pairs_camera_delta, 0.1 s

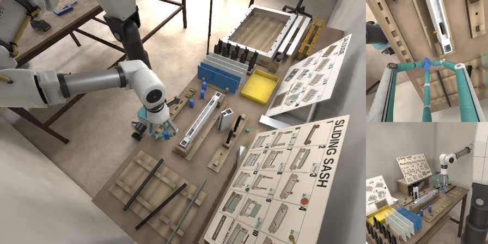R -74 48 746, 8 49 87, 8 86 -50, 20, tips 0 -16 198, 15 9 199, -14 8 199. Base. Camera 1590, -7 -50 -86

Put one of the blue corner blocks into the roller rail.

position x=+25 y=-2 z=-23 rotation rx=-1.1 ry=-9.3 rz=-14.8 grip=-15 thumb thumb_x=+0 thumb_y=+8 thumb_z=-2 index index_x=-11 index_y=-6 index_z=-4 middle middle_x=+11 middle_y=-6 middle_z=-4 | base forward=+0 left=+0 turn_left=+0.0
